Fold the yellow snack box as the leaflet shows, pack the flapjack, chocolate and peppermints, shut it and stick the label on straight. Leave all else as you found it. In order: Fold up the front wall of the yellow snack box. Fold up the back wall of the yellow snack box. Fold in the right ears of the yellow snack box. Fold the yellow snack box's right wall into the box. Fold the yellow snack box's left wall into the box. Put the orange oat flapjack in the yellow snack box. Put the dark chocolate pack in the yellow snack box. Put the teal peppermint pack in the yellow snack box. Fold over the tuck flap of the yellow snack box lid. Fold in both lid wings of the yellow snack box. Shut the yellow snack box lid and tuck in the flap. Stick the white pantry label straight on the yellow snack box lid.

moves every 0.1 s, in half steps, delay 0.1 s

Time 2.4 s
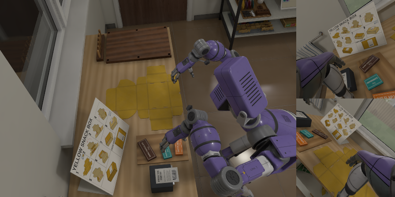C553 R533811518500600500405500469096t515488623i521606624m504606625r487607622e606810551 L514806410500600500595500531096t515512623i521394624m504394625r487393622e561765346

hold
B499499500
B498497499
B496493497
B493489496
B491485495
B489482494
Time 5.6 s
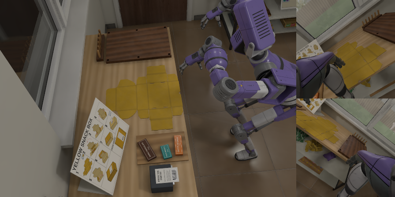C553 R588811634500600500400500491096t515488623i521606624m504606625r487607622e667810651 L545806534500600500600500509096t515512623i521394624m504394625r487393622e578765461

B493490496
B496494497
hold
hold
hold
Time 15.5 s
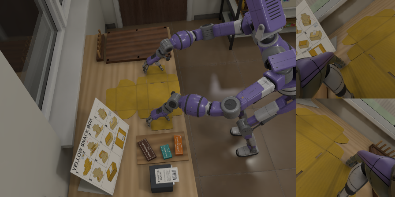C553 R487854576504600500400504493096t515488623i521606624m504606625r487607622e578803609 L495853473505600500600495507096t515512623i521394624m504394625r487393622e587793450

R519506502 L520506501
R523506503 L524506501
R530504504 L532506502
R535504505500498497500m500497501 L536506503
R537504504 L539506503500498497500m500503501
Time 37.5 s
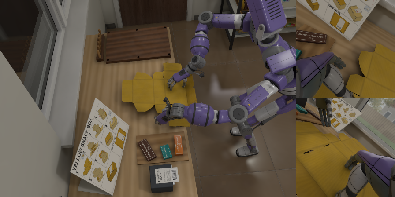C553 R525853536478597498408478468072t515502624i521590625m504590625r488591622e575787615 L500836478497554584563435543090t515506625i521401626m504401625r488400622e592797445

R503516502500500516500t500502500m500502501 L498512509537474473500
R500516503498500509500 L497512510536476475500
L498510509530478478500
L498508506524484483500
Rt501502500 L498506503516490490500
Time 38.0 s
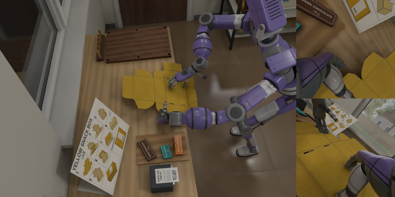C553 R525852536469595497410470468072t515503624i521590625m504590625r488591622e576790616 L499838481486526595537412530090t515506625i521401626m504401625r488400622e591800449

L498504503
Rt501503501m501502500 L497502500501498498500
hold
hold
hold
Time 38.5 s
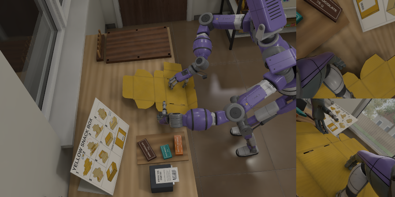C553 R525852536469595497410470468072t515503624i521590625m504590625r488591622e576790616 L499838482484522596533409526090t515506625i521401626m504401625r488400622e591801449

hold
Rm500503501 L496504499
hold
hold
Rt501503500
hold
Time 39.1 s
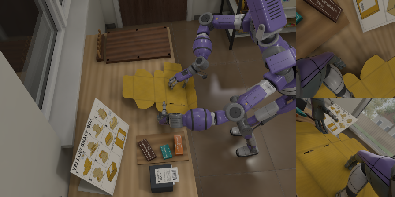C553 R525852536469595497410470468072t515503624i521590625m504590625r488591622e576789616 L499838482484522596533409526090t515506625i521401626m504401625r488400622e590800449

hold
L498504516
L497506536500502500500
L496508550e497506508
Re498502496 L496504553
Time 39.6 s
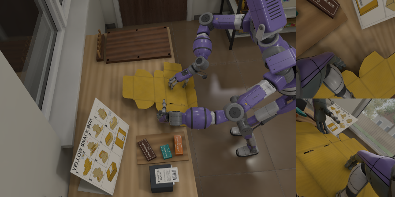C553 R525852536469595497410470468072t515503624i521590625m504590625r488591622e576790616 L499839488485522596534409526090t515506625i521401626m504401625r488400622e590802450

L504486539499502504500
Rt501504501 L514468524498504512500
Rt501504501 L521450519499504514500
L523442529500502510500
L515452548501502506500
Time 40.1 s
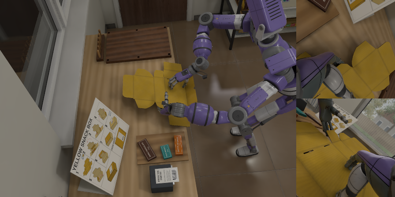C553 R525852536469595497410470468072t515503624i521590625m504590625r488591622e575789616 L503829496485522596542413527092t515506625i521399625m504399625r488400622e595803444

L503474567
L496492566i501503500
Rm501503501 L494502546m499503501
L495506496i500499500
Rm501503500 L498508442i500499500m500502500e512492479
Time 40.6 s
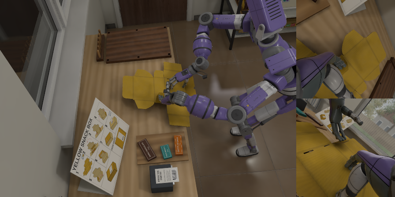C553 R525852536469595497410470468072t515503625i521590625m504590626r488591622e575789616 L503826508485522597543413526090t515506625i521401625m504401626r488400622e593803447

L496516415
L492526417m500499500
L485550452
L474570484
L476560524
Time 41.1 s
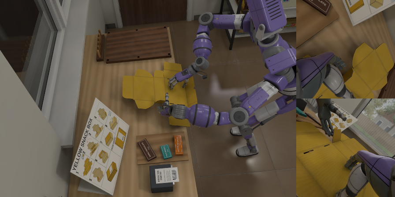C553 R525852536469595497410470468072t515503625i521590625m504591625r488591622e575789616 L501836492486521597543413525090t515506625i521401625m504401626r488400622e594804447

Rt502504500 L483532553
Rm500503501 L489512565
L491504559
Rm500502501 L493502538
L496502515
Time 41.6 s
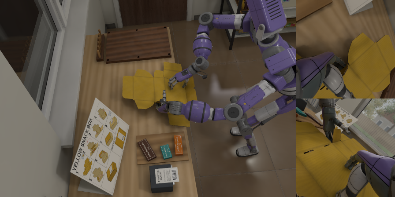C553 R525852536469595497410470468072t515503624i521590625m504591625r488591622e575789616 L498839506485521597543413526090t515506625i521401625m504401626r488400622e591806454

hold
hold
R494518501502502491500m500502501
R492520501501502483500t502505501
R490520500501502480500
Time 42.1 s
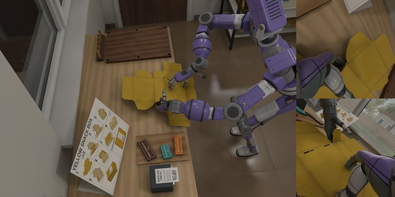C553 R525852536475597498408476468072t514503624i521590625m504591625r488591622e575787615 L498839506485521597543413526090t515506625i521400625m504401626r488400622e591806454

R492522501502502478500m499501500
R492522501505502478500 L497502500
R492520501505502478500 Li500503501
R493518502505502478500i500501500 Li500505502
R495518503504502475500 Li500507502
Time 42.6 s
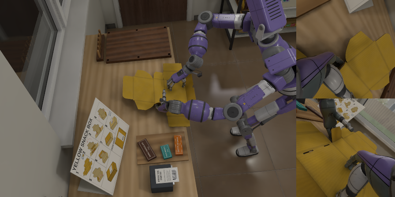C553 R524853536493600500405493469070t515505625i521589625m504590625r488591622e573783612 L498840506485521597542413526093t515506625i521395624m504400626r488400622e591807454

R495516503506502474500m500502501e491486480
R496514502507500475500t500498500m500502502e490486477 L497496500i500509502
R498516503507500475500t499496500e490488474 Li500508502m501501499
R499516502506502474500 Li501508502
R503518502505502481500t499498499i501503500 Li501508502r501503500
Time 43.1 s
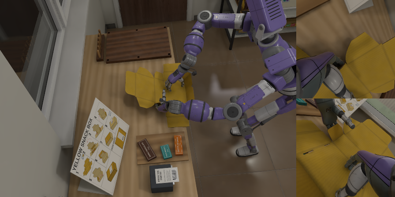C553 R523852536511599504406512469070t516504625i521589625m504589625r488591622e570779607 L498840506485521597542413525091t515506625i520400625m504400625r487398621e591806454

R505522504 Lm500501500r501504500
Rm500504502
Lr500504501
Ri501504500 Li502507502m500501501
Ri501505500m499505502 L502498501496502505500
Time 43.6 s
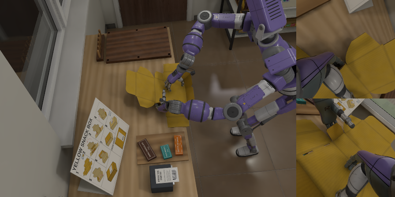C553 R523852536512599504406513469070t516504624i521589625m504589625r488591622e570778607 L498840506485521597542413526090t515506625i520401626m504400625r487399621e591806454

L506498502490506515500i502507501r501505501
L510500503487510523500e518506474
Ri501505500 L513500506486512527500
Ri501505500m499505502 L515500504485512529500m500499500
Ri501506500 L515500504485512529500i501505501
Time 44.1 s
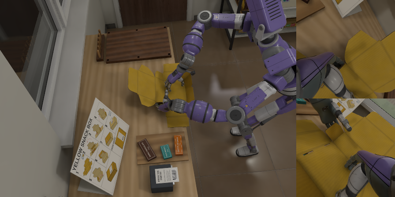C553 R523852536512599504406513469071t515504624i521589626m504590625r488591622e570779607 L501840506488529595561427530090t515506625i521401625m504401626r488401622e595809448

Rm500506501 L513502506486512527500r500502500
L515504504488510528500
L516506505486510530500r500501500
L518506504485510529500
Ri501506499 L516508505486512527500r500499500
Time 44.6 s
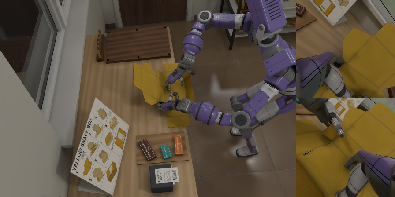C553 R523852536512599504406513470071t515504624i521590626m504590625r488591622e570779607 L505841506487538592580450532091t515506625i521400625m504400626r488402622e602812443

L516508505488512528500i501507502
L516510505486512530500r500498500
L513512506485512529500
L511514506485512529500
Ri501506499m500506501 L511516506485512529500i501509502e516506492
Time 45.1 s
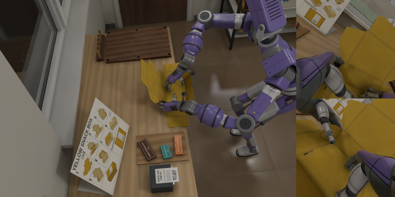C553 R523852536512599504406513470071t515504624i521590625m504590625r488591622e570779607 L509843506484546588593477529091t515506625i521399625m504400626r488401622e607815440

Rm500506502 L509516505486512527500e513504493
L509518505486512527500i501510502e514506496
L508520506485512529500e512508497
Ri500503500 L508520506486512527500e510506497
Ri500501501m500507502 L508520509487512526500e505504497
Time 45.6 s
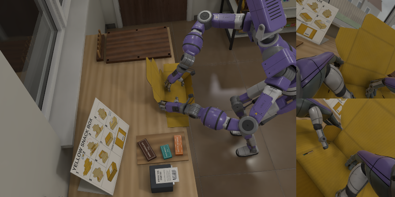C553 R523852536512599504406513470073t516504624i522594625m504589625r488591622e570779607 L510846505478551583597507521090t515506625i520401625m504400626r488401622e611816438

Rm500508502 L510520513486510524500e502500497
Ri500500501 L508518516487510523500i502508502e500500500
Ri499499500 L508518516488510521500e504512508
Ri499498500 L508520516491510521500
L509522515494508521500i503508502
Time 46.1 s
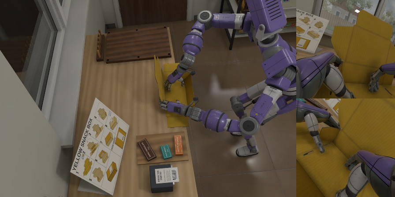C553 R523852536512599504406513470073t515504624i521593625m503589625r488591622e570779607 L511848505471553580594530514090t515506625i520401625m504400626r488400622e613819439

Ri500498500m501509501 L510524510494504521500
Ri500497500 L511526506495504522500
L508526503496504515500i503506502
Ri499495500m501509501 L506526505497502508500t494501499
Rm501509501 Lt491503499i501504501
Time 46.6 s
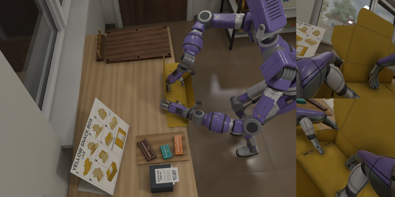C553 R523852536512599504406513470073t515504624i521593625m504590625r488591622e570779607 L512850505464549579589544512087t523504625i523402627m504400626r488400622e621832449

Ri499494500 Lt488503498
Ri500495501m501510502 Lt486503498i500505500
R503510502t500506500i500492500m500498501r500495500 Lt485504498i500504500
R503482502i500495501m500499501r500494500 Lt483504499i499503500
R498446506499500492500t500516500i500492500m500494500 Lt481505498
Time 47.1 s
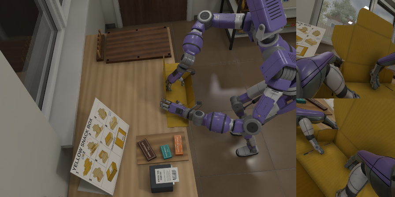C553 R523851536514599505406515470065t516508624i521586625m504590626r488587622e570778607 L512850505465549580589544512086t523504625i522404626m504400626r488400622e621832449

R490408515494502495500t501529496i500485499m500489498e507450526 Lt480505498i499501500
R488412544484506498500t502530494i500482498m500488498 Lt479505497i499500500
R484444582470512499500t499488501i500505500m500501500 Lt478505496
R479476613457518499500m500505501 Lt478506495i500499500
R477492622453520498500i500512501 Lt476506495
